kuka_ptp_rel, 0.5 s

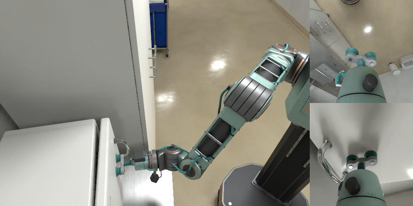R joints 107 -7 -12 85 57 39 62, 718 -444 205, 78 -62 0, 62 78 0, 0. L joints 156 6 -14 75 -3 -80 -12, 568 372 464, 0 0 -100, 0 100 0, 40. Torso joints 783. Camera 864 -83 844, -48 -52 -71, -71 71 -4

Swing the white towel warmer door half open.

R: PTP_REL {A1 -0.15, A2 -6.36, A3 9.28, A4 2.14, A5 17.60, A6 -18.11, A7 7.18}
L: PTP_REL {A1 -0.27, A2 -0.43, A3 0.57, A4 -0.33, A5 0.22, A6 -0.21, A7 0.49}
